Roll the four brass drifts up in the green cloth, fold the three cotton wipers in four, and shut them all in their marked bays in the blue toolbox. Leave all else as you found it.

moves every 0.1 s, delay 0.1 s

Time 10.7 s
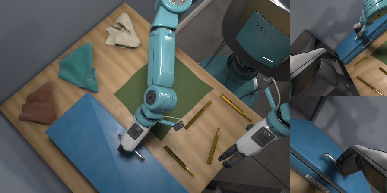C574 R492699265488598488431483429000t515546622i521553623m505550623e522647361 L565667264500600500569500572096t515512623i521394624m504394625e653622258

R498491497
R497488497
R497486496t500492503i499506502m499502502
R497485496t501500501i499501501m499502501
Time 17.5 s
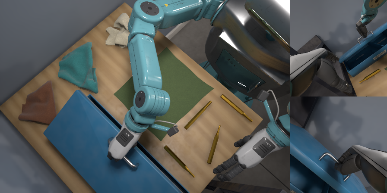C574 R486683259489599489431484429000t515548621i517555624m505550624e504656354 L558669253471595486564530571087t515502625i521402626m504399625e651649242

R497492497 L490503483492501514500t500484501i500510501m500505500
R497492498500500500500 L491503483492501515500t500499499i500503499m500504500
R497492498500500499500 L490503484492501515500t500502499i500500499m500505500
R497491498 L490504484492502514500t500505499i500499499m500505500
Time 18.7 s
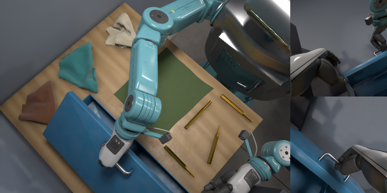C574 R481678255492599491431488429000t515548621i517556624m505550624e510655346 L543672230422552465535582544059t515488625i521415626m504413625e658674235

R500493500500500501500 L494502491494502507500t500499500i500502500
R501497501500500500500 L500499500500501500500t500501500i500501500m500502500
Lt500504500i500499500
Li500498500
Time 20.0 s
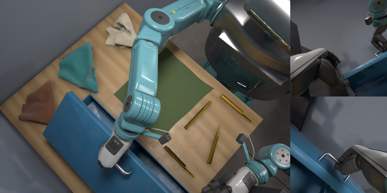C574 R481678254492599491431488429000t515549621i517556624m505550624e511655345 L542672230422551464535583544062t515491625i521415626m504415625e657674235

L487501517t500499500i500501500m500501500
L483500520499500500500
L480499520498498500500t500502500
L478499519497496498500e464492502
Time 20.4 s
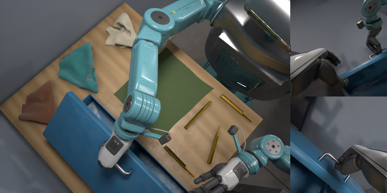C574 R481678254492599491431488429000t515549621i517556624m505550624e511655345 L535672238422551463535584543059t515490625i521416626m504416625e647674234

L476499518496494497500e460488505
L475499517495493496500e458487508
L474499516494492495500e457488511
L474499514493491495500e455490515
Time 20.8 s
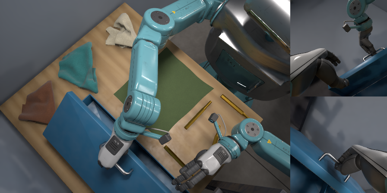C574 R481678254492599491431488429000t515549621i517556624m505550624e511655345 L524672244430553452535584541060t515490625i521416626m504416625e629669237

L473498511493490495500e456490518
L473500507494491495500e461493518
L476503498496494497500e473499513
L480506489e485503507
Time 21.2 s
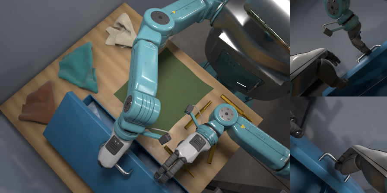C574 R481678254492599491431488429000t515549621i517556624m505550624e511655345 L513672246440552440536585538060t515490625i521416626m504416625e614666244

L484510486499499500500
L488511488
L491509491
L494506493
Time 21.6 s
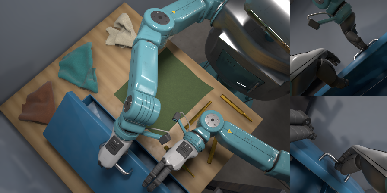C574 R481678254492599491431488429000t515549621i517556624m505550624e511655345 L508677240441552439536585538060t515490625i521416626m504416625e611669245

L498503497
L500500500
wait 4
L501499501
hold
L501498501
hold
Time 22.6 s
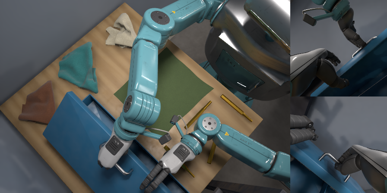C574 R481678254492599491431488429000t515549621i517556624m505550624e511655345 L507678240440552439536585537060t515490625i521416626m504416625e610670245

L501499501
hold
L500498500
L499497499
L499496499
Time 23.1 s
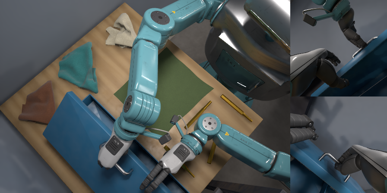C574 R481678254492599491431488429000t515549621i517556624m505550624e511655345 L507677239440552439536585538060t515490625i521416626m504416625e610670245

L499496500
L499496500
L499497499
L500497499
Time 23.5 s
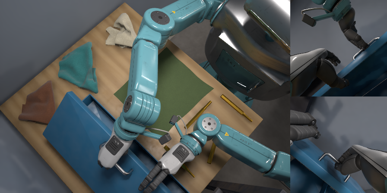C574 R481678254492599491431488429000t515549621i517556624m505550624e511655345 L506676239440552439536585537060t515490625i521416626m504416625e610669246

L500496499
L499496499
L499496499
L499496499
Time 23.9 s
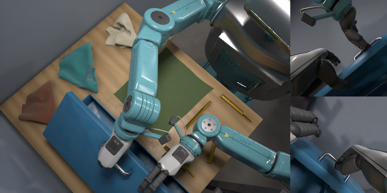C574 R481678254492599491431488429000t515549621i517556624m505550624e511655345 L505675238440552439536585537062t515493624i521416626m504416625e610669246

L499496499
Lt500496500
R501497501 L501500501
L502500501t500494500
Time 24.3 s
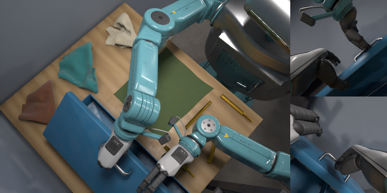C574 R481677254492599491431488429000t515549621i517556624m505550624e511655345 L505674238440552439536586537063t515494624i521416626m504416625e610669246

Lt500494500
hold
Lt500495500
Lt500495500
R501500501t502514493i502487495m500495497 Lt500495500
Rt500502499i501498500m500499500 Lt500495500
R500499501t500499500i500501500m500501500
R500498500t500498500i499501500m500502500 Lt500494500
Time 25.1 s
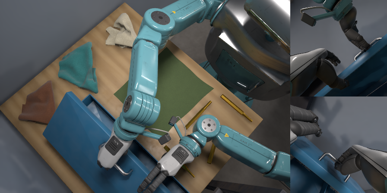C574 R481677254492599491431488429000t515548621i518558625m504551624e511655345 L505675238440552439536586537061t515491624i521416626m504416625e610669246

R499496499t500501499i499499499m500500499
R499494499t500494501i500503500m500506500
R500491500t500493501m500507500
R501487501t500484502i502510500m500514500 Lt500498500
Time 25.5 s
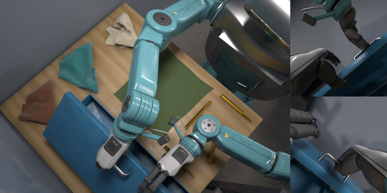C574 R481675254492599491431488429002t515543622i518561625m504558625e513655344 L505674238440552439536586537058t515489624i521416626m504416625e610669246

R502484502t500491502i502505500m500507500
R502481506499500502500t500487502i503510500m500509499 Lt500499500
R500479511497500503500t500493501i502505500m500504500
R497473518495500505500t500489500i501509500m500507500 Lt499499500
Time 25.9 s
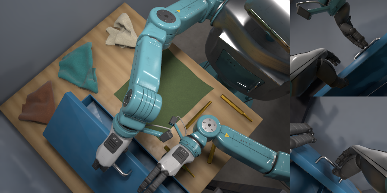C574 R481668256489599489431485429025t515530624i520571625m504569625e513651346 L505674238440552439536586537058t515489624i521416626m504416625e610669246

R496472523493500507500t500494500i501503500m500501500 L500499501t499500500
R493479525490500510500t500490500i500507500m500506500
R490488525489500511500t500495500i500504500m500503500
R489493524489500510500t500490500i500509500m500508500
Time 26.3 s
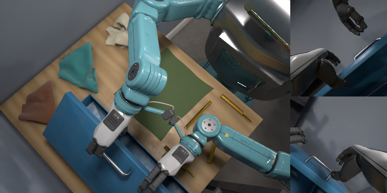C574 R477658266476594476434466433041t515520624i521578625m504574625e503648362 L505674238440552439536586537060t515490624i521416626m504416625e610669246

R490495522489500510500t500496500i500504500m500503500 L499497498500500499500t500499500
R489497521489500511500t500493500i500506500m500507500 L494491494502500497500
R487499521489500511500i500502500m500504500 L489486489504500496500t500499500
R484501521489499510500t500496500i500502500m500504500 L488486487505500495500
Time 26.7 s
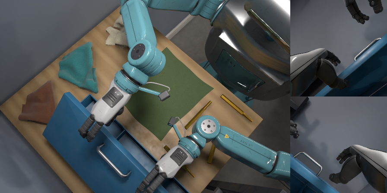C574 R472656274461584461442445440054t515514624i521584625m504581625e496652378 L503671236442555440539583540061t515492624i521416626m504416625e609667247

R482503519490499510500i500499500 L487487487505500495500t500497500
R479508516491500509500 L487487487505501496500
R479511512492500507500 L488490487504501496500
R483510508494500505500i500499500 L492494491502500497500t501496500
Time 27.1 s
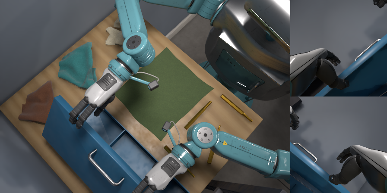C574 R463659281451572450450430448056t515512624i521583625m504582625e491660389 L498667230446563445545577545061t515492624i521416626m504416625e606665250

R489507505496500504500 L497497496501500499500
R495503502 L499498499
hold
hold
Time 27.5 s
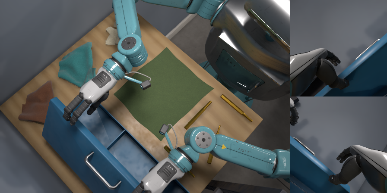C574 R460660282449568447453427451056t515512624i521583625m504582625e490662391 L497666229446564445545577546061t515491624i521416626m504416625e605664251

Lt500497501
R498503499i500499500m500499500
R495510495498500501500
R492516492497500503500t500502500m500500501
R490518490497500503500t501507500i500496500m500499500
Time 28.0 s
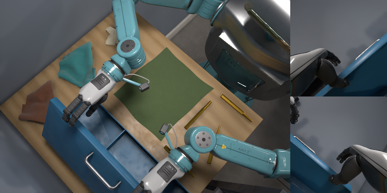C574 R458664280448566446454425453055t515512624i521582625m504581625e489665390 L497666229446564445545577546060t515491625i521416626m504416625e605664251

R490518490497500503500t500501500i500499500m500500501 Lt501497500
R491518490496500503500t500507500i500495500m500497499e500502494
R492515491497500503500t499500500i500499500m500499500e504486495 Lt501497499
R494506494t500502500i500498500m500498499e504485495
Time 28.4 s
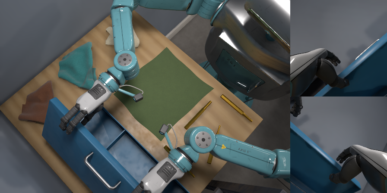C574 R454671276445561443458421456047t515517624i521578625m504580625e489665388 L497666229446564445545577546060t515490625i521416626m504416625e605664251

R495501496t501511498i500493499m500495499 Le500498500
R495499496t500503500i500496500m500496500 Lt500499500
R496495496t500503500i500496500m500496500
R496495496500500499500t499500501i500497501m500496501
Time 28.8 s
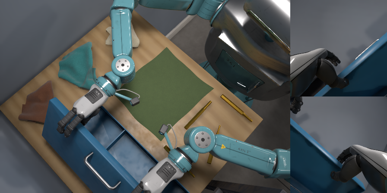C574 R452671274445561443458420456038t515522624i521574625m504576625e490664386 L497666229446564445545577546059t516490624i521416626m504416625e605663251

R495496494501500498500t500502500i500496500m500496500 L502499501t500499500
R493496493502500498500t500503500i500495500m500496500 L506494506
R493495492503500497500t500503500i500494500m500495500 L511489512
R491494491504500497500t500499500 L517486518t499500500
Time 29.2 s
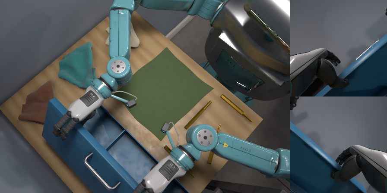C574 R450669271447564445455423454032t515523624i521568625m504571625e491662382 L499664232446564445545577546059t516490624i521416626m504416625e607662250

R489494490504500497500t500499500i500496500m500496500 L522487521501499499500
R489494489504501496500t500501500i500499500m500499500 L525493524502499498500t500501500e514489496
R488495488504501496500t501512498i500493498m500498499 L526498525503500497500t500501500e513487497
R488495487504500496500t502525494i500486496m500494498 L526500525505500495500
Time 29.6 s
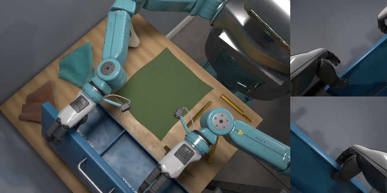C574 R445667267450570449451429450029t515522624i521564625m504568625e493658376 L509660242448566447546575547059t515490624i521416626m504416625e612657248

R488496487504500497500t503535488i499480492m500490496 L526501522507499493500
R489495489503500497500 L523501520507499492500
R490496490503500497500t499490504i501511503m500502502 L520500517507500493500
R491495492502500498500t499485505i501512503 L515501513506500495500
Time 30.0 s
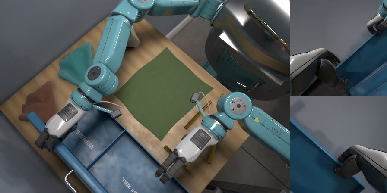C574 R440666262454576453447435446003t516540620i520556623m504559622e497656367 L520661251455576453553565554060t515490624i521416626m504416625e616654248

R494496494501500499500t499483505i502513503 L510501508504500496500
R497500496t499492502i501505501 L504500504
Rt500499500i500500501
Rt500503499i500498500
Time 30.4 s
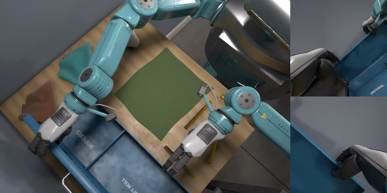C574 R439665260455577454447436445024t515526625i521567626m504564625e498656363 L522661253457579456555561557060t515490624i521416626m504416625e617653248

L500500500
Ri500499499
Rt500501500
L499501499
hold
L499501499
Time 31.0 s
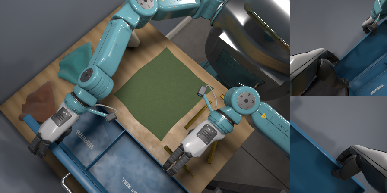C574 R439665260455577454447436445021t515528624i521565625m504564625e498656363 L522661253457579456555561557060t515490624i521416626m504416625e617653248

hold
hold
R496501496501500499500m500501500
R493501493502500498500
R493501491
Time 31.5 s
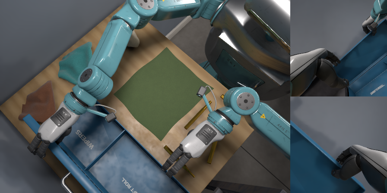C574 R438665259456577455446437445022t515528624i521565625m504565625e500657360 L522661253457579456555561556060t515490624i521416626m504416625e617653248

R494500492t500497500i500503500m500503500
R495503495
R496505496501500500500t500496500m500503500
R497505497t500495500i500504500m500504500
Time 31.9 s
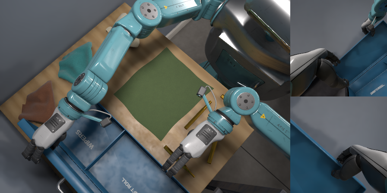C574 R435666257457578455445438444027t515526624i521567625m504568625e502659355 L522661253457579456555561557060t515490624i521416626m504416625e617653248

R498504498501500499500t500495500m500503500
R498503498t500495500i500505500m500505500
R498503498501500499500t500498500i500503500m500503500
R498503499t500496500i500506500m500506500
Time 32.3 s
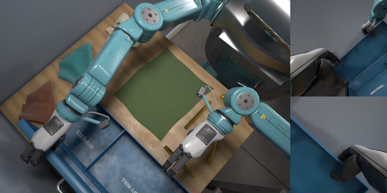C574 R434668256458579456445439443037t515521624i521572625m504572625e503661352 L522661253457579456555561557060t515490624i521416626m504416625e617653248

R499503499t500498500i500503500m500503500
R500503499501500499500t500494500i500506500m500506500
R500503499t500498500i500502500m500502500
R499502499501500499500t501493500i500507500m500507500
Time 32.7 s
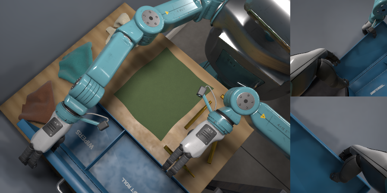C574 R434669255459581458444441442046t515517624i521577625m504577625e503661351 L522661253457579456555561557060t515490624i521416626m504416625e617653248

R499502500t501498500i500502500m500502500
R499503500t500493500i500507500m500507500
R500503499t500498500i500501500m500501500
R499503499t500493500i500506500m500506500
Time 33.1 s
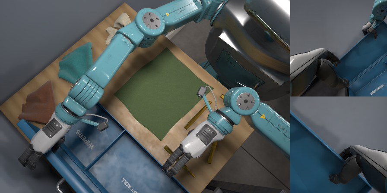C574 R434670255459581458444441442056t515512624i521583625m504583625e504662350 L522661253457579456555561557060t515490624i521416626m504416625e617653248

R500503499t500498500i500501500m500501500
R500503500t500493500i500507500m500507500
R499503500t500498500i500502500m500502500
R499504500t500493500i500507500m500507500
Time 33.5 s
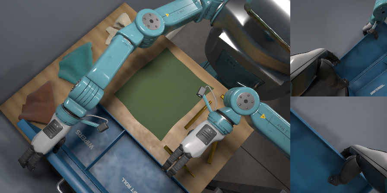C574 R434672255459581458444441442066t515507624i521587625m504587625e503663350 L522661253457579456555561557060t515490624i521416626m504416625e617653248

R500504499t500498500i500502500m500502500
R499504499t500493500i500507500m500507500
R499503500t500492500i500507500m500507500
Rt500493500
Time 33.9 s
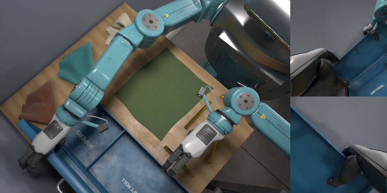C574 R433673255459581458444441442077t515501625i522593625m504593625e503663350 L522661253457579456555561557060t515490624i521416626m504416625e617653248

R500500500
hold
hold
R500495500498500502500
